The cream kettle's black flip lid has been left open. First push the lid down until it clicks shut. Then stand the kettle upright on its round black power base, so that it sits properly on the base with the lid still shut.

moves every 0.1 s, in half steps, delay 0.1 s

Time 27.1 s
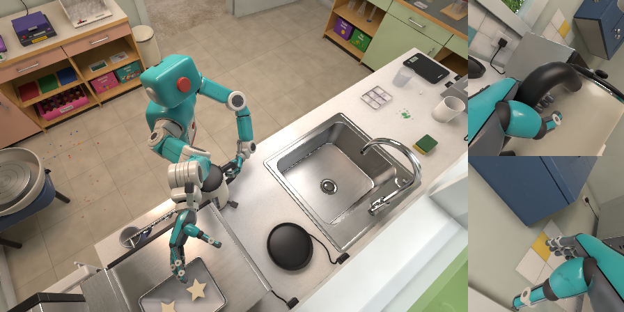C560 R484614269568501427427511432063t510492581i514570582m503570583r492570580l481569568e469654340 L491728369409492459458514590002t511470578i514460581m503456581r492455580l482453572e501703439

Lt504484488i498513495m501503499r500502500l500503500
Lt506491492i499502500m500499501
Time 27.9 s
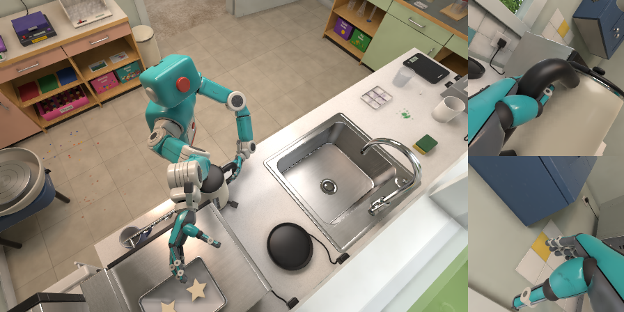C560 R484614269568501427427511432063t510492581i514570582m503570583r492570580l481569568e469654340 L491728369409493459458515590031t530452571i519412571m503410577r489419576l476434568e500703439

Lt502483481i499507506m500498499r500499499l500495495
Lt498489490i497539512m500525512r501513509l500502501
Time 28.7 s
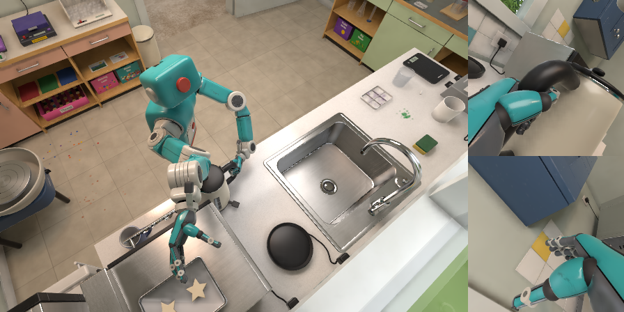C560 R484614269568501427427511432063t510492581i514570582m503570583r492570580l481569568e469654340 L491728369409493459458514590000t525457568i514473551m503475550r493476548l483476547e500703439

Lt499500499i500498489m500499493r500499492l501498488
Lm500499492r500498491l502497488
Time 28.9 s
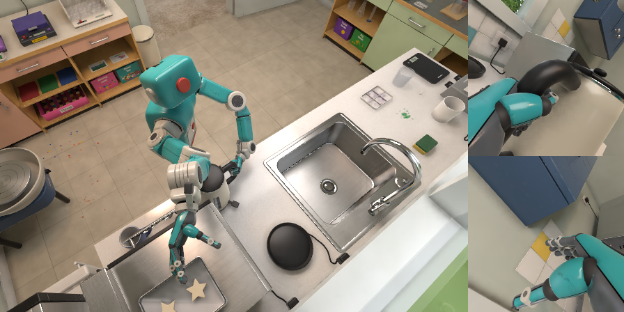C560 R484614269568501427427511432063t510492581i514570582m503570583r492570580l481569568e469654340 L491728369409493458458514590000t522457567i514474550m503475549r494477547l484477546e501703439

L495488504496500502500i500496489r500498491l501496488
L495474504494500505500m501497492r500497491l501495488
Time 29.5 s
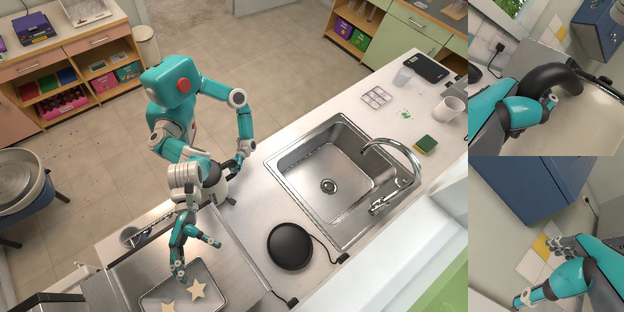C560 R484614269568501427427511432063t510492581i514570582m503570583r492570580l481569568e469654340 L491723370409490459458516589000t523457567i513474549m504477547r494479545l485479543e502701441

L508462512
L502478508m500494490l501492488
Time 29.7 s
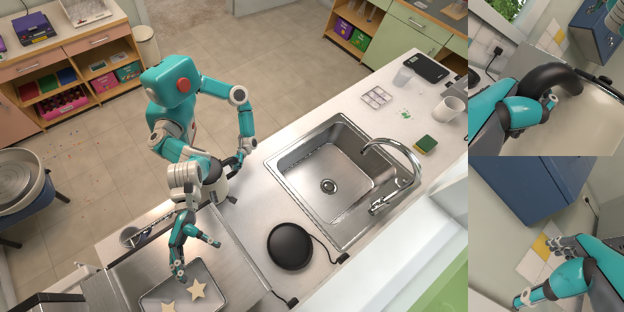C560 R484614269568501427427511432063t510492581i514570582m503570583r492570580l481569568e469654340 L493718371409490459458517589000t523457567i513474549m503477547r494479544l485479543e503698442

Li500495487
Lr500493489
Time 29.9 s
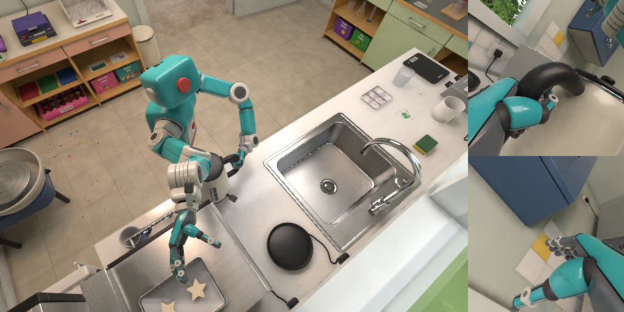C560 R484614269568501427427511432063t510492581i514570582m503570583r492570580l481569568e469654340 L493717371409490459458517589000t523457567i513475549m504477547r494479544l486479543e503696443

Li500495486l501492487
L498494505495498504500
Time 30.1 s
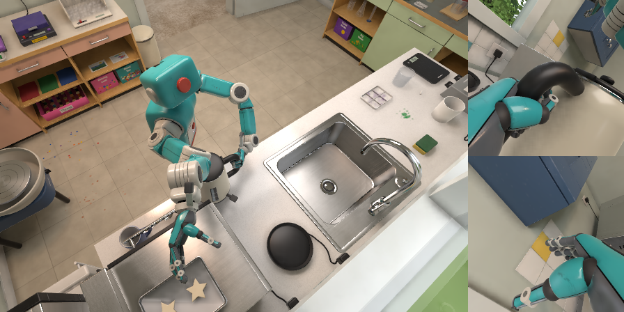C560 R484614269568501427427511432063t510492581i514570582m503570583r492570580l481569568e469654340 L493716371409490459458517589000t523457567i513475549m503477547r494479544l486479543e503696443

L507492519495484504500
L518492534496468506500l500492487
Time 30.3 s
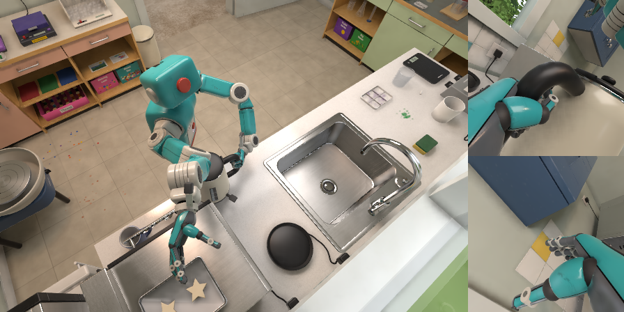C560 R484614269568501427427511432063t510492581i514570582m503570583r492570580l481569568e469654340 L493716371409490459458517589000t523457567i513475548m504477546r494479544l486480543e503696444

L523492540496460506500
L522494536495460504500
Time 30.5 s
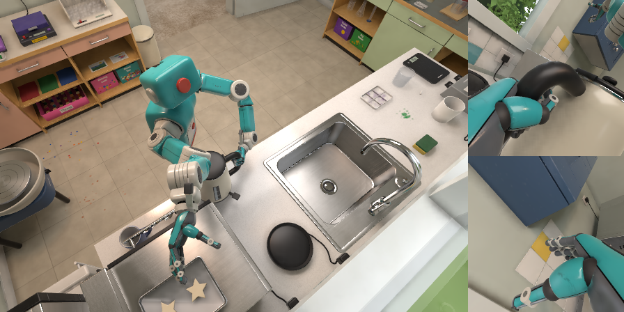C560 R484614269568501427427511432063t510492581i514570582m503570583r492570580l481569568e469654340 L496716374414490449448517584000t523457567i513475548m504477546r494480543l487480542e503697449

L518494529495462504500i501495486
L516492524495460504500e484522541
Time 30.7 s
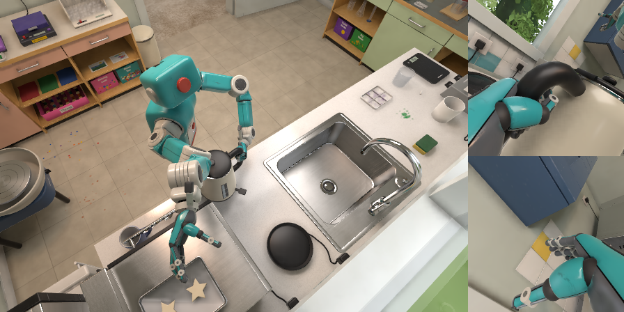C560 R484613270568501427427510432063t510492581i514570582m503570583r492570580l481569568e469654340 L499716377423490437437518575000t523457567i513475548m504477546r494480543l487480542e502698456

L514492520495460504500e481526535
L512494516495460504500t500499500i500495486
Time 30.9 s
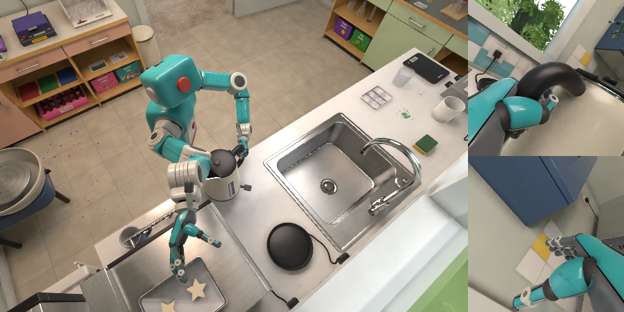C560 R484614269568501427427511432063t510492581i514570582m503570583r492570580l481569568e469654340 L501716379432490427427518566000t523457567i513475548m504477546r494480543l487480542e501700462

L512494512495460503500
L511492508493460503500i500495485
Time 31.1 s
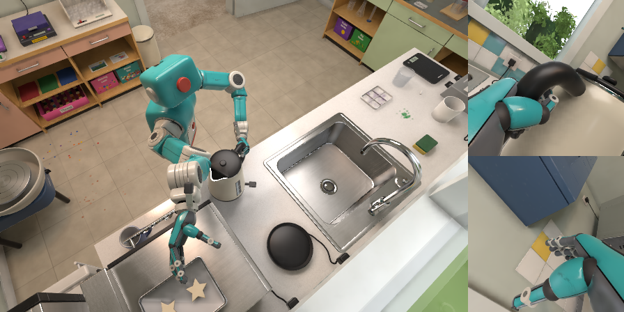C560 R484614269568501427427511432063t510492581i514570582m503570583r492570580l481569568e469654340 L503716381444490418418518554000t523458567i513475548m504477546r494480543l487480542e498703466

L508494503493460503500
L508494498493460503500e471546496
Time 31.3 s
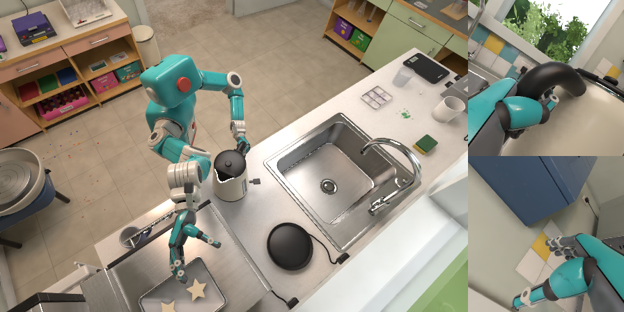C560 R484614269568501427427511432063t510492581i514570582m503570583r492570580l481569568e469654340 L505716381456490411411518542000t524458568i513476547m504477546r494480543l487480542e494708469

L506492493492460502500e480538485
L504492489494460501500
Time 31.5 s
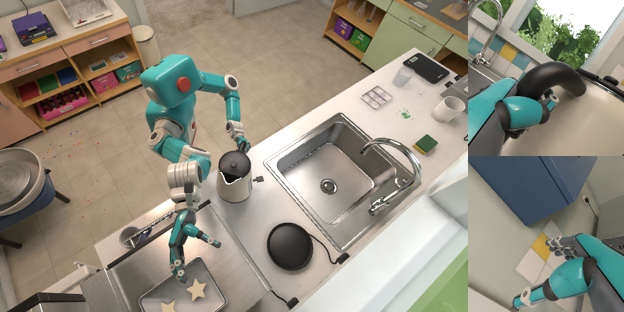C560 R484614269568501427427511432063t510492581i514570582m503570583r492570580l481569568e469654340 L506716381469490405406518529000t524458568i513476547m504477546r494480543l487480542e491713469

L504496485494460501500
L503498483494460501500
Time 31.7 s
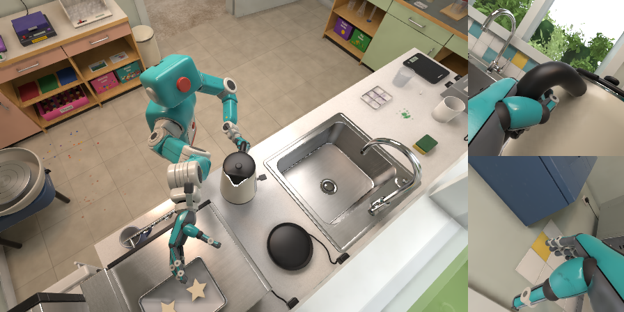C560 R484614269568501427427511432063t510492581i514570582m503570583r492570580l481569568e469654340 L508716380483490402403518515000t524458568i513476547m504477546r494480543l487480542e489716468

L501498479494460501500
L501498475494460501500m501494491e509514438
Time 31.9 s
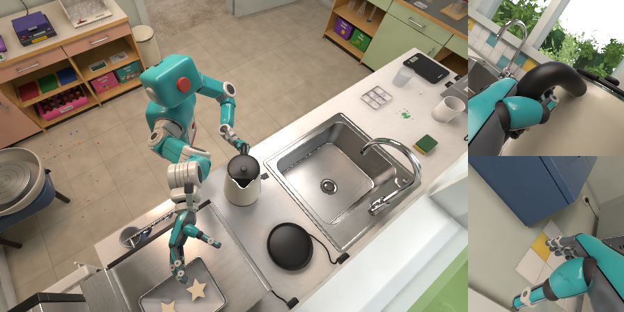C560 R484614269568501427427511432063t510492581i514570582m503570583r492570580l481569568e469654340 L509717378497490401402518501000t524458568i513476547m504477546r494480543l487480542e488719464

L500498471494460501500e530488424
L501500469493460499500l501491488e533476411
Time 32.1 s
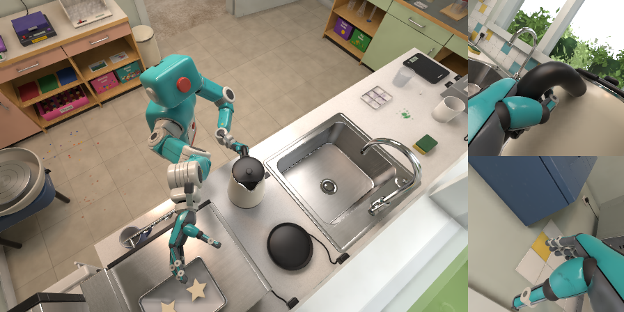C560 R484614269568501427427511432063t510492581i514570582m503570583r492570580l481569568e469654340 L510718375511490401402517487000t524458568i513476547m504477546r494480543l487480542e488721459

L502502466494458496500e519478405
L502502466494458496500e503486403
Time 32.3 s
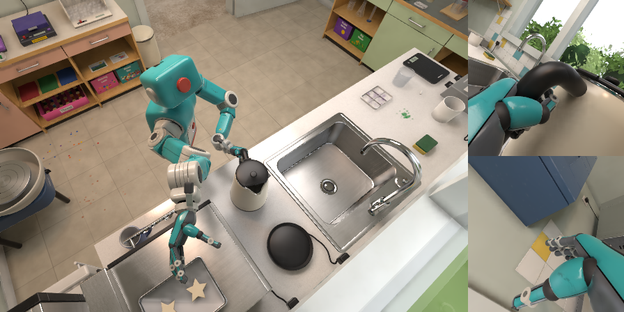C560 R484614269568501427427511432063t510492581i514570582m503570583r492570580l481569568e469654340 L510719372525490404405517473000t524458568i513476547m504478546r494480543l487480542e492719450

L499504465494460496500m500493491e487492407
L498506463495464498500r499493490e473498411
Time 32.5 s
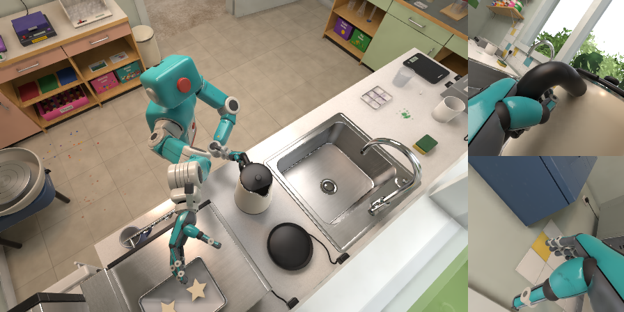C560 R484614269568501427427511432063t510492581i514570582m503570583r492570580l481569568e469654340 L511720368539490409410518460000t524458568i513476547m504478546r494480543l487480542e493717441

L498504468495468498500i499494486m499493491l500492488
L497504475495474498500
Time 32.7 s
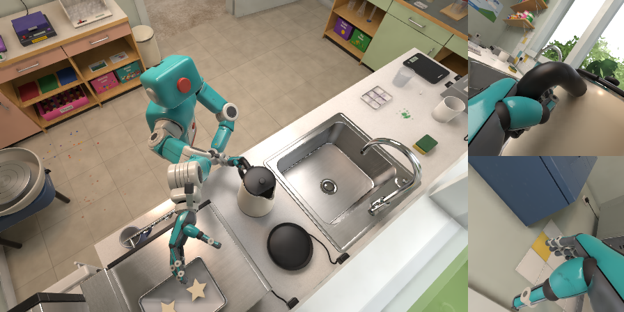C560 R484614269568501427427511432063t510492581i514570582m503570583r492570580l481569568e469654340 L512721364551490415416518448000t524458568i513476547m504477546r494480543l487480542e490717432

L497508488
L497510499496494497500
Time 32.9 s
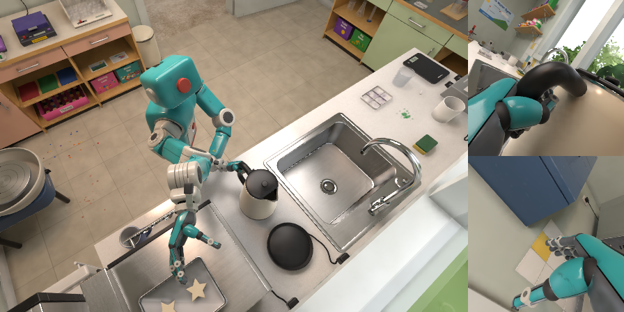C560 R484614269568501427427511432063t510492581i514570582m503570583r492570580l481569568e469654340 L512722361559490420422518440000t524458568i513476547m503477546r494480543l487480542e487718426

L498512505l500492488e482514495
L498514505496500497500i500494486e481516498
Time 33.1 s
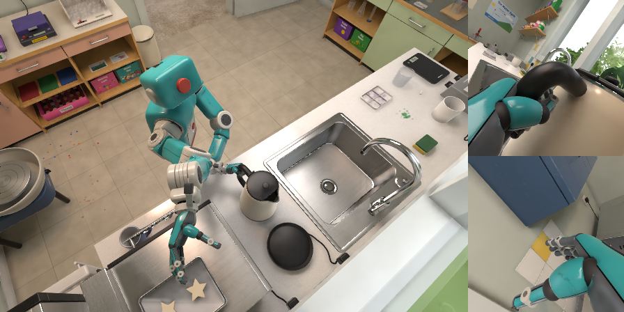C560 R484614269568501427427511432063t510492581i514570582m503570583r492570580l481569568e470654340 L512724360561490421423518438000t524458568i513476547m503478546r494480543l487480542e485718424

L498514505e483512497
L497512504e486508493
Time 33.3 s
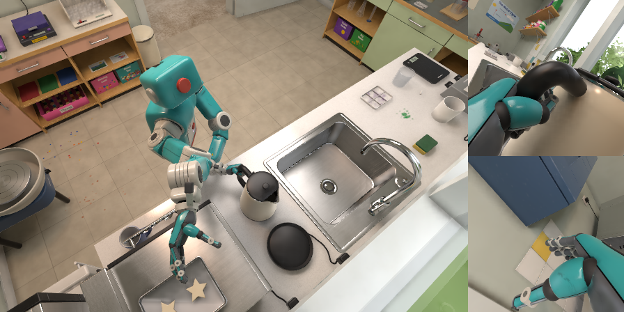C560 R484613269568501427427511432063t510492581i514570582m503570583r492570580l481569568e470654340 L512726360561491422424517438000t524458568i513476547m503477546r494480543l487480542e483721425

L497506504
hold
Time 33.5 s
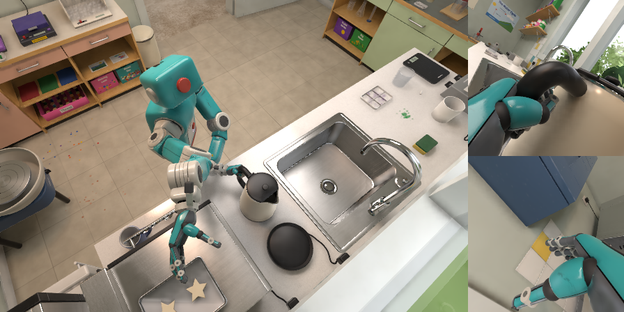C560 R484613269568501427427511432063t510492581i514570582m503570583r492570580l481569568e470654340 L512728360561491422423517438000t524458568i513476547m503477546r494480543l487480542e482722425

L499498503496500495500m500493492l499492489
Li501494486
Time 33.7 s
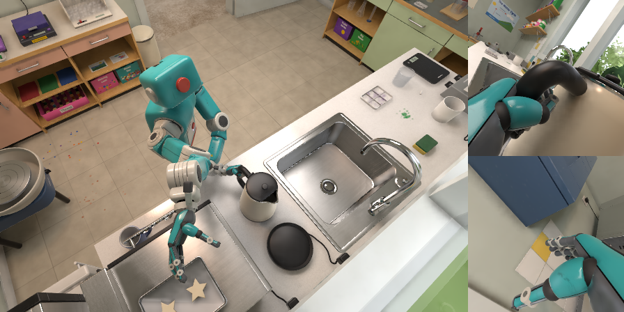C560 R483613270568501427427511432063t510492581i514570582m503570583r492570580l481569568e469654340 L512728360561491421423517438000t524458568i513476547m504477546r494480543l487480542e482722425

hold
L499502503496500497500t499500501i500499499m500498498r500497497l499495494
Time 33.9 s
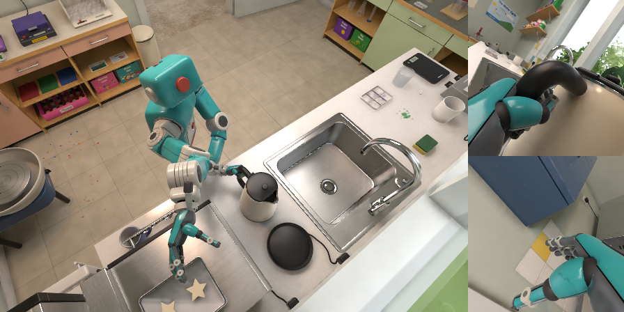C560 R484614270568501427427511432063t510492581i514570582m503570583r492570580l481569568e469654340 L512728360561491421423517438000t524458568i513476547m504477546r494480543l486481542e482722425

Lt499507507i500501511m500499504r500499500l499495495
Lt495522514i501489530m500490523r499496514l500499502
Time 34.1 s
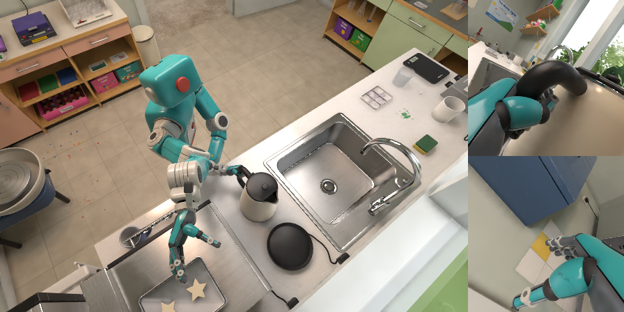C560 R484614270568501427427511432063t510492581i514570582m503570583r492570580l481569568e469654340 L512728360561491421423517438000t524458568i513476548m504477547r494480544l486480543e482722425

Lt491539513i502465533m499469533r498479532l498492519
Lt490537507i502456521m500456528r497457533l497470527
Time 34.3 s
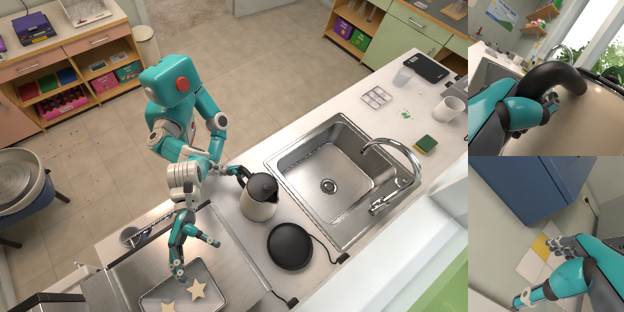C560 R483614270568501427427511432063t510492581i514570582m503570583r492570580l481569568e469654340 L512728360561491421423517438000t523466575i513476562m503476555r494480549l485480545e482722424

Lt491528500i500467504r499459520l494455518
Lt494514498l497464505
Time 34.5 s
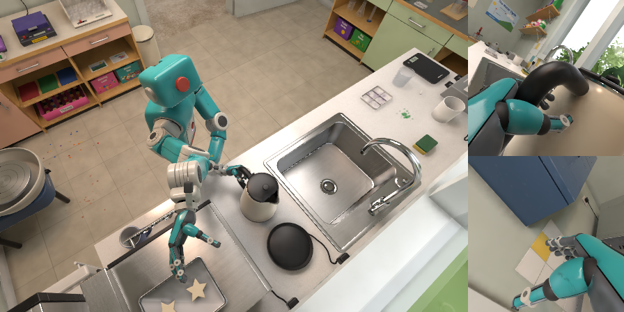C560 R484614270568501427427511432063t510492581i514570582m503570583r492570580l481569568e469654340 L512729360561490421423517438035t516493584i515445584m504450581r492460577l483471564e481722424

Lt497507498m499493499r500489499l501480496
Lr500493498l502492497
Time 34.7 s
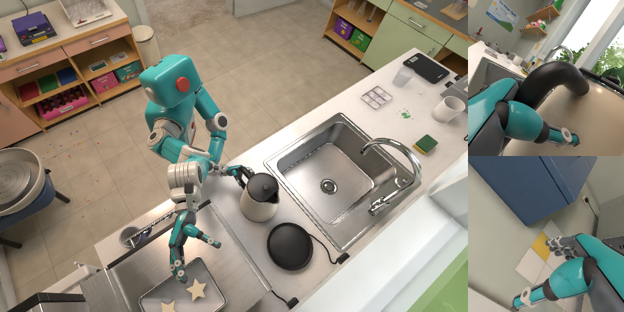C560 R484614269568501427427511432063t510492581i514570582m503570583r492570580l481569568e469654340 L512729360561490421423517438062t512505582i515432582m503434583r492437582l480439571e481722424

R509498524500498500500 L491500509499508498500m500498500r500495499
R535498561499496503500 L481500520499522498500t499501500e514512544
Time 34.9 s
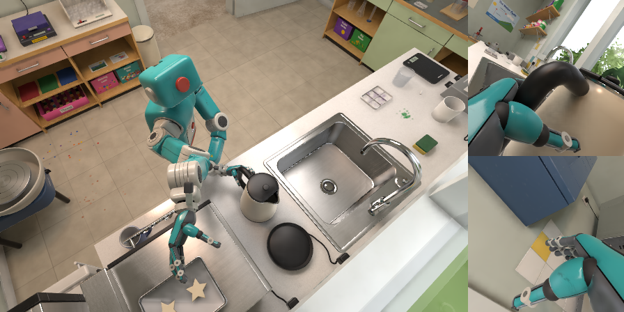C560 R484614269568501427427511432063t510492581i514570582m503570583r492570580l481569568e469654340 L512729360561489421423517438063t511507581i514431582m502431583r492432581l481432568e481722424

R554502592500494504500 L474498534499532498500
R557508606499492503500 L475496545500536500500
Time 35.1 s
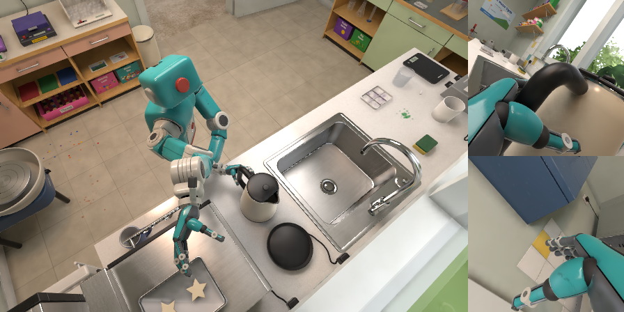C560 R487614274569502428428510431063t510492581i514570582m503570583r492570580l481569568e473656343 L510729361555489417419518444063t510508581i514431582m503430583r492430580l482432568e483723428

R551516604499492503500e551544542 L476498549500538500500
R546524598499492503500e540552530 L481498549500538500500
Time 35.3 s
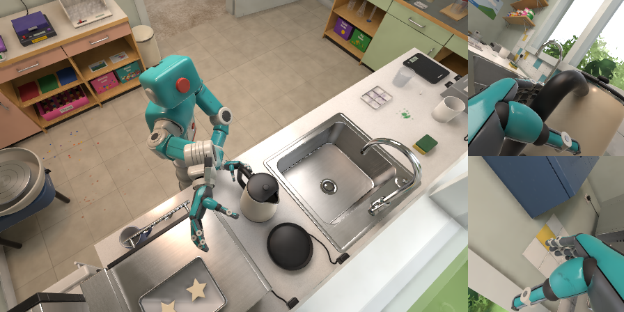C560 R493615285571502430430509429063t510492581i514570582m503570583r492570580l481569568e480659349 L507729366544489411413518454063t510508581i514431582m503430583r492430580l482432568e486723436

R543534595499492503500e532562520 L484498552499538498500
R540542594499492503500e524566513 L492496557500536500500
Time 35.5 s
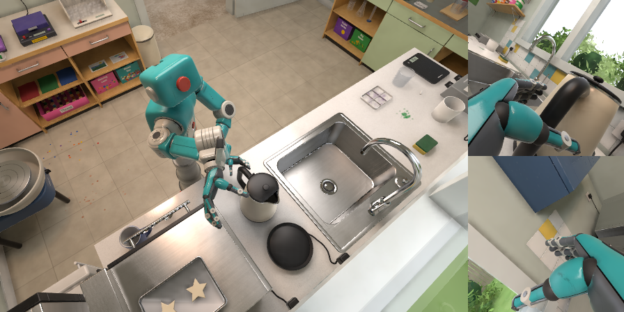C560 R499617295573503432432508427063t510492581i514570582m503570583r492570580l481569568e484664352 L505729371532489406407517467063t510508581i514431582m503430583r492430580l482432568e489722444

R538548595497492504500e517564503 L502492565500536500500
R534556595497490504500e515566508 L509488571500538500500
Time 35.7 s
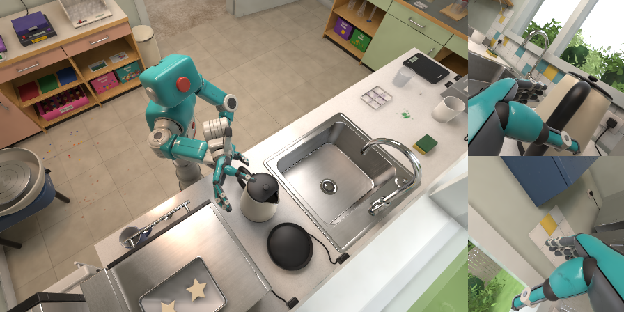C560 R503622305575503434434507426063t510492581i514570582m503570583r492570580l481569568e487671353 L504728376519489402404518479063t510508581i514431582m503430583r492430580l482432568e492719452

R527564591497490504500e515568522 L519482577500538500500e510468550
R521570587499492503500 L528478584500536500500e506434588
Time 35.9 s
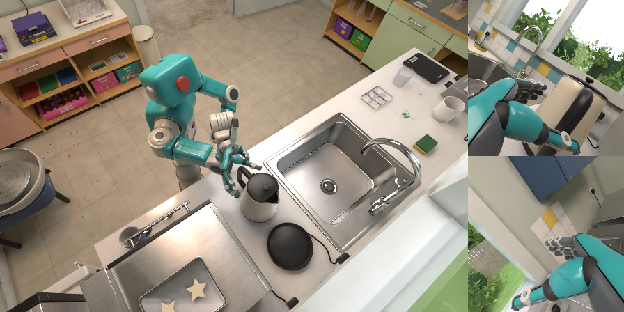C560 R507627315577503436436505423063t510492581i514570582m503570583r492570580l481569568e488678354 L505727383505489401402518493063t510508581i514431582m503430583r492430580l482432568e494713461

R517574583498494501500 L537472589500534500500
R512580578496494502500 L541470591500530500500
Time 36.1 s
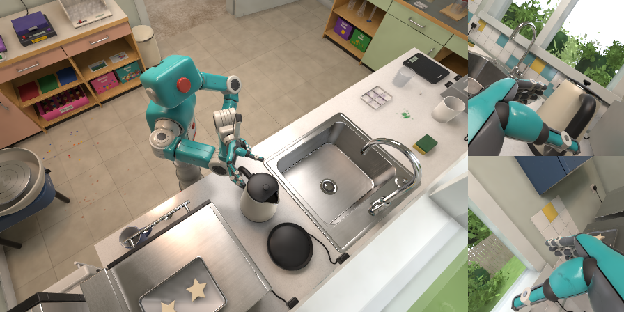C560 R510635324579503438438504421063t510492581i514570582m503570583r492570580l481569568e490685357 L507725391492489401402518506063t510508581i514431582m503430583r492430580l482432568e495707470

R508584574496492502500 L544470588500524500500
R506586568496492502500 L545466585500518500500e476456549
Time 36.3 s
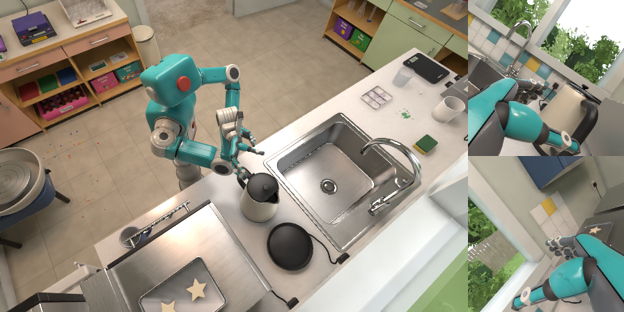C560 R511643333580503440440503420063t510492581i514570582m503570583r492570580l481569568e490694361 L511722401481489402403518517063t510508581i514431582m503430583r492430580l482432568e493700478

R501592564496494502500 L542464584498514501500e469468546
R497594559496494500500 L536464587e470470539
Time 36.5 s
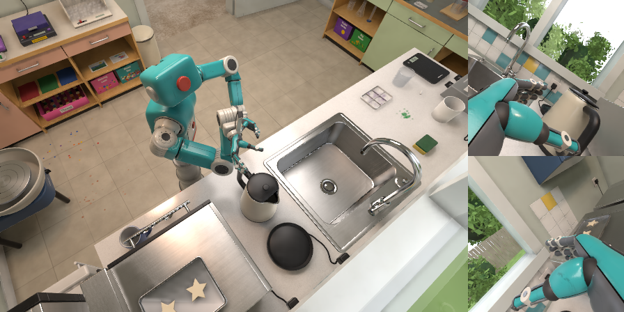C560 R512652340582502443443501418063t510492581i514570582m503570583r492570580l481569568e488702365 L516719410475489404404518523063t510508581i514431582m503430583r492430580l482432568e490695484

R495596555496494500500 L525472568500504500500e479474525
R493598552496494502500 L510486531
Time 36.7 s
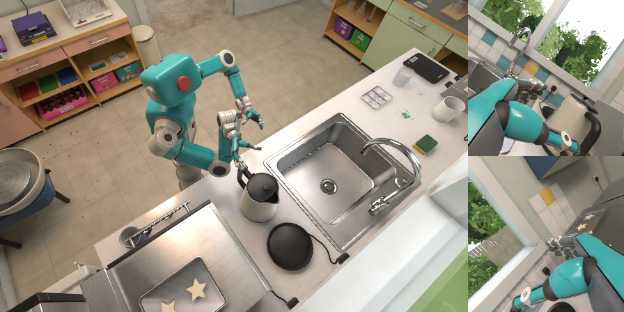C560 R512662347583501444444500417063t510492581i514570582m503570583r492570580l481569568e484711368 L520715420472489405405518526063t510508581i514431582m503430583r492430580l482432568e487692488

R490600549496494502500 L500496504500502500500
R486602546496494500500 L496498497
